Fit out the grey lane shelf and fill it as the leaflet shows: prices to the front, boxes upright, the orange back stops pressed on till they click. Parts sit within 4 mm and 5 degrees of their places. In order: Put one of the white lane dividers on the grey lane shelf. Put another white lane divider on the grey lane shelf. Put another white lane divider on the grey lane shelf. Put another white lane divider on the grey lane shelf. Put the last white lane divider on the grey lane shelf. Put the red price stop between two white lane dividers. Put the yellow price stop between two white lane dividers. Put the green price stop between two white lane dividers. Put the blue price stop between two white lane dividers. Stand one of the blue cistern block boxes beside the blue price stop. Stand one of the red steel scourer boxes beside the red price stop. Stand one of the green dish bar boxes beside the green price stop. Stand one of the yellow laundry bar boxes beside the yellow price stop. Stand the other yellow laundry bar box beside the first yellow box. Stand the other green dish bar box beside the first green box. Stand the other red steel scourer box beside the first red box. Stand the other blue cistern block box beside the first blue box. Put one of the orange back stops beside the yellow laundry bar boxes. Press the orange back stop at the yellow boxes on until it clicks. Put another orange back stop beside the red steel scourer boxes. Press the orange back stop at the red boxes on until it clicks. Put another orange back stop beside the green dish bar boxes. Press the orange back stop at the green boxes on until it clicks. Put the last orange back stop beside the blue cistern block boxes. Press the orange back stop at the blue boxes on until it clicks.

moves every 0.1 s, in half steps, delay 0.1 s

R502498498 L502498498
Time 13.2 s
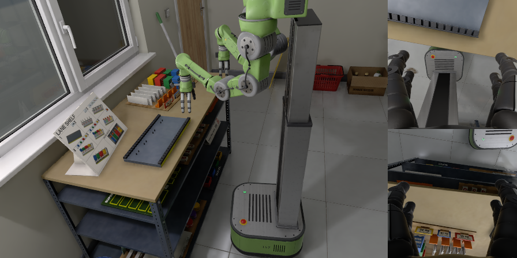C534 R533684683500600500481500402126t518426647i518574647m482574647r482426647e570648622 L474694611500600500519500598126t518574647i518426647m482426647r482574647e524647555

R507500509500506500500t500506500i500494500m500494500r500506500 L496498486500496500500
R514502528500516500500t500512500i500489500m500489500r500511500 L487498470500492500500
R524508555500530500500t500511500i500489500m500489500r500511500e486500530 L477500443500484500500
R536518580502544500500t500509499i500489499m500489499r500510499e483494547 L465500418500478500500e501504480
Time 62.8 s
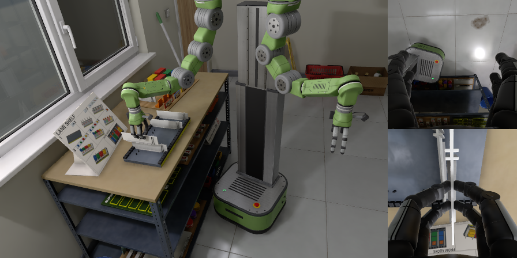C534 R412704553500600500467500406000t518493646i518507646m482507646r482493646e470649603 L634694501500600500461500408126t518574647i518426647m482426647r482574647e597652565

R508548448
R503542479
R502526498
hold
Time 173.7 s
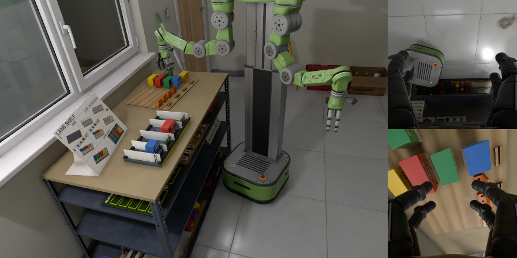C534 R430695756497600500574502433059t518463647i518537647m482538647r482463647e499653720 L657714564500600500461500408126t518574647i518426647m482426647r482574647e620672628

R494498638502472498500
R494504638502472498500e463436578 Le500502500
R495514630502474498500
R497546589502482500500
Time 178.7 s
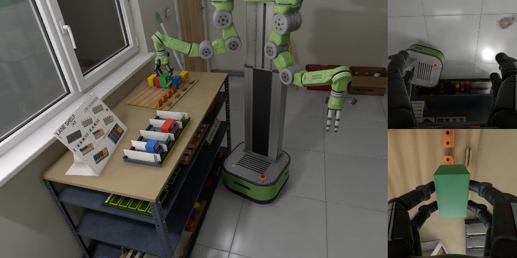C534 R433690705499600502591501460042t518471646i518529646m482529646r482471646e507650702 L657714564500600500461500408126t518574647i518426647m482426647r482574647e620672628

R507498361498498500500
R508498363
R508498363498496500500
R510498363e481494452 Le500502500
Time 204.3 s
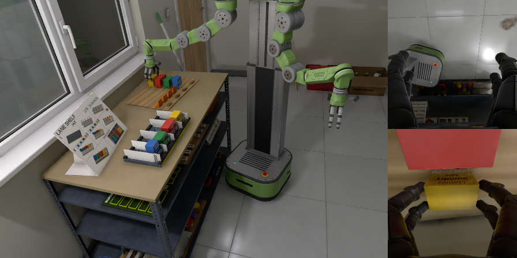C534 R399718776493600504455500411076t518454646i518546647m482546647r482454646e473641741 L663714571500600500461500408126t518574647i518426647m482426647r482574647e626673634

Rt500503501i500491500m500491500r500510500
Rt500511499i500480498m500480498r500520498
Rt500517499i500473496m500474496r500527496
Rm500475496r500527496
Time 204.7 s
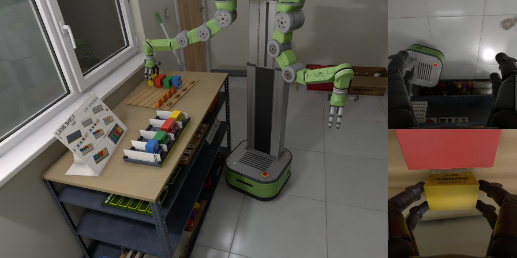C534 R399718776492600504455500411074t518454647i518544647m482544647r482455646e472640741 L663714571500600500461500408126t518574647i518426647m482426647r482574647e626673634

R504498501
hold
hold
hold
R504478499
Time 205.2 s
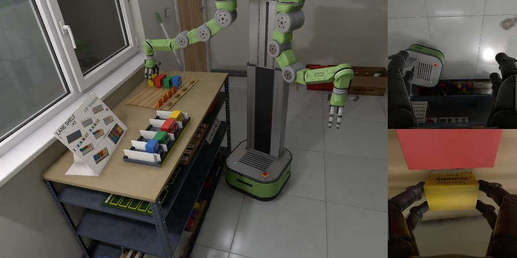C534 R399718776492600504455500411073t518455647i518543647m482544646r482455646e473641741 L663714571500600500461500408126t518574647i518426647m482426647r482574647e626673634

R504454499
R502420500
R503398495
R510392470
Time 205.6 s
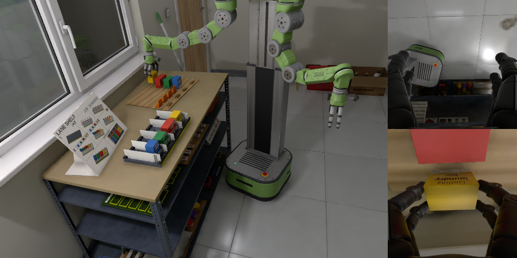C534 R400707776492600504455500411073t518455647i518543647m482543647r482455646e474642740 L663714571500600500461500408126t518574647i518426647m482426647r482574647e626673634

R517402439500498500500
R524434405
R529462384500498498500e531526439 Le500502500
R533486372500496498500e537530434 Le500504500
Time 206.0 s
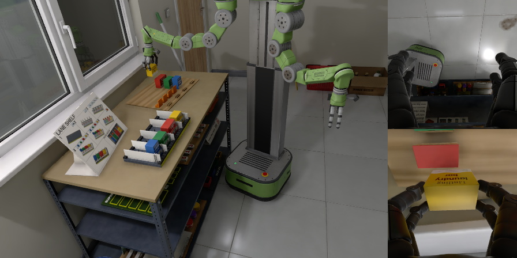C534 R403691762491600504456500410073t518455647i518543647m482543647r482455646e478644734 L663714571500600500461500408126t518574647i518426647m482426647r482574647e626673634

R531494372e537528436 Le500504500
R533500372498498498500e535528438 Le500504500
R534498374498498498500e534524442 Le500504500
R534498374498496498500
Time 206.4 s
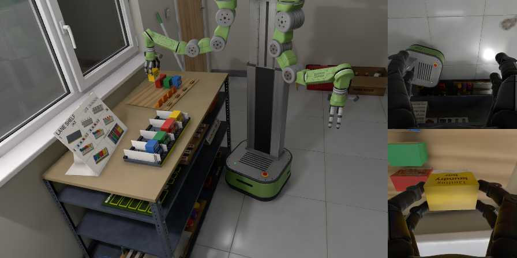C534 R410691736491600505457500410073t518455647i518543647m482543647r482455646e486651720 L663714571500600500461500408126t518574647i518426647m482426647r482574647e626674634

R533500372
R533500372498498498500
R533498372
R534498374498496500500
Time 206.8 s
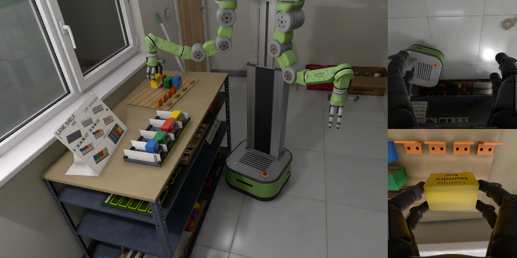C534 R417691710492600504459500409073t518455647i518543647m482543647r482455646e493655709 L663714571500600500461500408126t518574647i518426647m482426647r482574647e626674634

R534498374
R534500374500496498500
R534500374
R532500374498496498500
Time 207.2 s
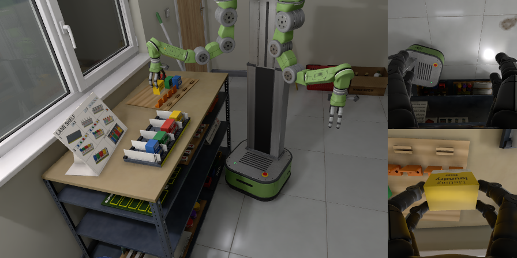C534 R424692683492600504461501408073t518455647i518543647m482543647r482455646e498657699 L663714571500600500461500408126t518574647i518426647m482426647r482574647e626674634

R532498376
R532498374498498500500
R534500376498496500500
R534498376
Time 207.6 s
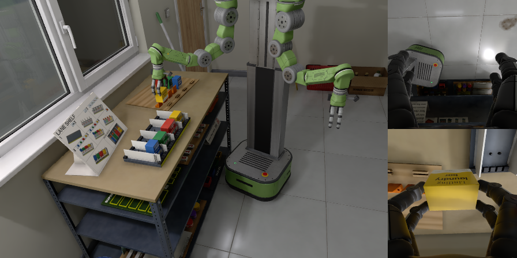C534 R430692657492600504463501407073t518455647i518543647m482543646r482455646e499658689 L663714571500600500461500408126t518574647i518426647m482426647r482574647e626674634

R532498378
R529500386498498500500
R526502403498496500500
R520508430
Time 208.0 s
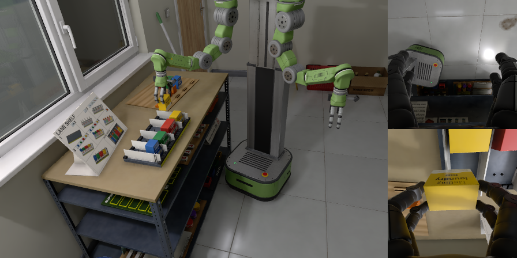C534 R437693632492600504464501407073t518455647i518543647m482543646r482455646e499656676 L663714570500600500461500408126t518574647i518426647m482426647r482574647e626674634

R512512460
R506508485
R502500498
hold
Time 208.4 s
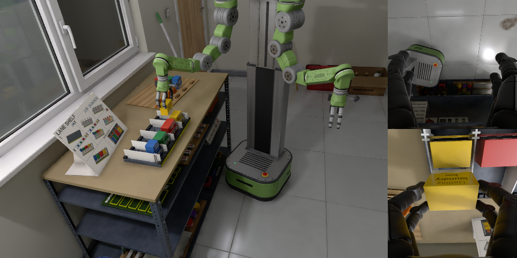C534 R439695624492600503465500406073t518455647i518543647m482543646r482455646e499656671 L663714570500600500461500408126t518574647i518426647m482426647r482574647e626674634

hold
hold
hold
R498496502
R499496504
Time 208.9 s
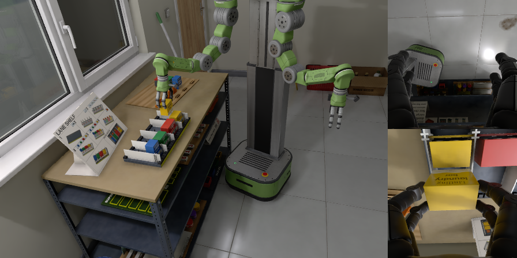C534 R439695624492600503465500406073t518455647i518543647m482543647r482455646e499657671 L663714570500600500461500408126t518574647i518426647m482426647r482574647e626674634

hold
hold
hold
R500512502
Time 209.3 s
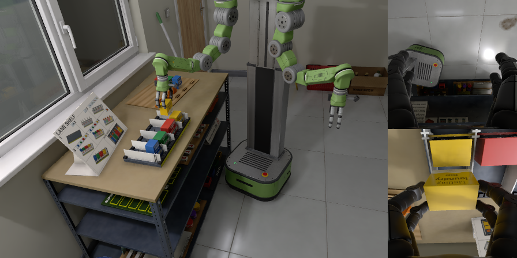C534 R438695624492600503465500406073t518455647i518543647m482543646r482455646e498657671 L663714571500600500461500408126t518574647i518426647m482426647r482574647e626674634

R500530502
R500542502
R502546502
R502550502500500502500
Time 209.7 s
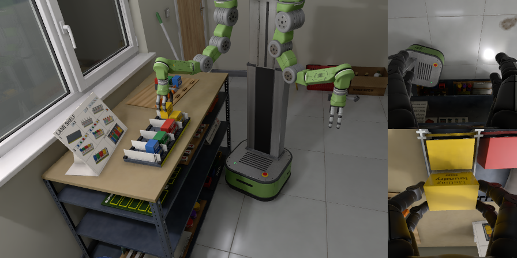C534 R438702624492600503465500406073t518455647i518543647m482543647r482455646e499659672 L663714570500600500461500408126t518574647i518426647m482426647r482574647e626674634

R503548504
R503540504
R502530502
R500520502
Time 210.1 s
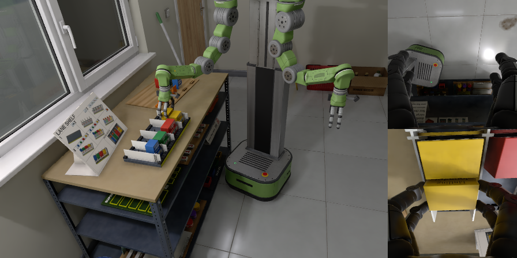C534 R438712624492600503465500406073t518455647i518543647m482543646r482455646e500663673 L663714571500600500461500408126t518574647i518426647m482426647r482574647e626674634

R500512502
R500504502
hold
hold
Rt500507500i500487499m500488499r500514499
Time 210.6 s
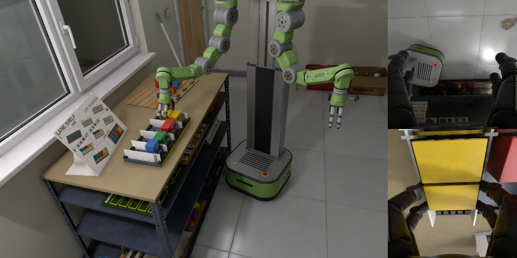C534 R438715624492600503465500406073t518455647i518543647m482543646r482455646e501664673 L663714571500600500461500408126t518574647i518426647m482426647r482574647e626674634

Rt500499500i500499500m500499500r500500501
Ri500501500m500501500r500499500
Rt500499500i500502500m500502500r500499500
Rt500498500i500502500m500502500r500499500
Rt500498500i500502500m500502500r500498500
Rt500498500
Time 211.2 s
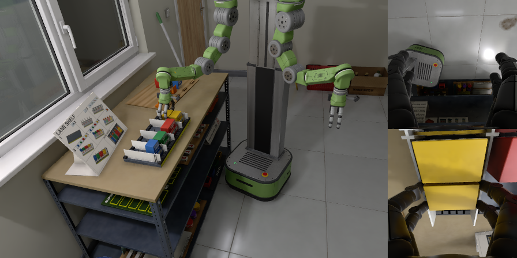C534 R438715624491600503465500406077t518452647i518545647m482546647r482453647e501664673 L663714571500600500461500408126t518574647i518426647m482426647r482574647e626674634

Rt500500499
Rt500501500
Rt500501500i500501500e500502498 L500496502e498490502
L500490502e498482502
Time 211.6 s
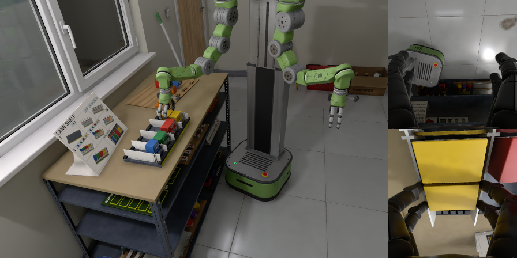C534 R438715624491600503465500406079t518451646i518546646m482547647r482451647e501664673 L663714571500600500461500408126t518574647i518426647m482426647r482574647e626674634

R500500502 L500482502e500478500
Re502472502 L500474502e500474500
Re502478502 L500466502e500468500
Re502466502 L502462502e500464500
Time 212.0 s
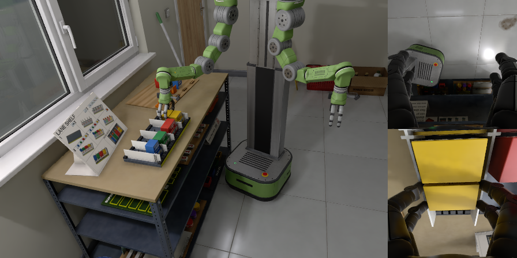C534 R438715624492600503465500406079t518452647i518546647m482547647r482451647e501662673 L663711571500600500461500408126t518574647i518426647m482426647r482574647e626670634

Ri500501500m500501500e502466502 L501464504e500464500
R500496502e502464502 L500464502e500464500
Ri500502500e500476502 L500472502e500472500
R500496502m500501500 L500478502e500480498
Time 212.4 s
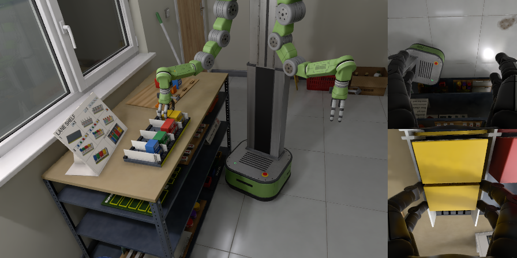C534 R438715624492600503465500406079t518452647i518547647m482548647r482451647e501655673 L663703571500600500461500408126t518574647i518426647m482426647r482574647e626662635

L500486502e500488500
hold
hold
R500496502 L500500502
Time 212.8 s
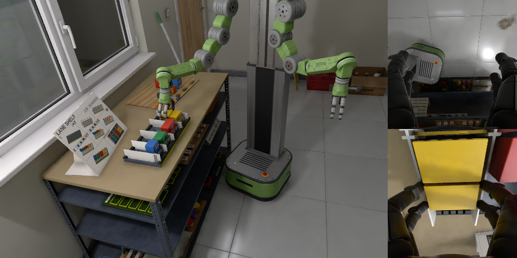C534 R438715624492600503465500406080t518452647i518548647m482548647r482451647e501653674 L663700571500600500461500408126t518574647i518426647m482426647r482574647e626659634

R501478504
R500460510t500497500i500503500m500503500r500498500
R497446537500498500500t500496500i500504500m500504500r500496500
R495442572500496498500i500504500
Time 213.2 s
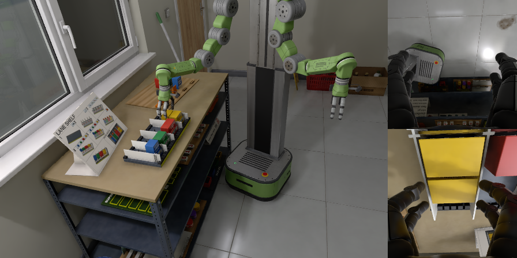C534 R438709626491600503466500406083t518450647i518549647m482549647r482451647e502653674 L663700570500600500461500408126t518574647i518426647m482426647r482574647e626659634

R489458603
R486478623499496496500
R488494633501496496500
R486500634501496496500
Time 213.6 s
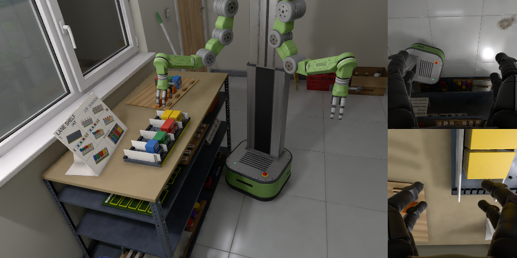C534 R436702647492600501468499405088t518448647i518552647m482552647r482448647e504655684 L663700571500600500461500408126t518574647i518426647m482426647r482574647e626659634

R486504634502496498500
R487504631502494498500
R487504631502494498500t501500500
R486504634502496498500
